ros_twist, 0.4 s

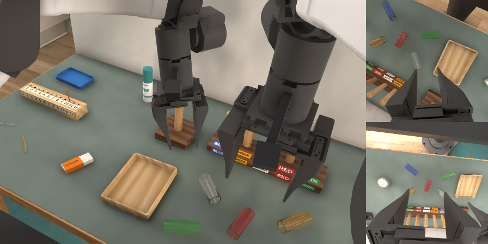R 298 -149 202, -1 2 -100, 0 100 2, 75. L 392 2 124, -18 -25 -95, -53 84 -12, 44. Camera -21 -184 546, 70 32 -64, 46 -89 5

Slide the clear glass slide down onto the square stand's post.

right_twist: {linear: {x: 0.000, y: 0.000, z: 0.000}, angular: {x: 0.00, y: 0.00, z: 0.00}}
right_gripper: {position: 0.075}
left_twist: {linear: {x: 0.061, y: -0.094, z: -0.103}, angular: {x: -0.12, y: 0.25, z: 0.40}}
left_gripper: {position: 0.044}
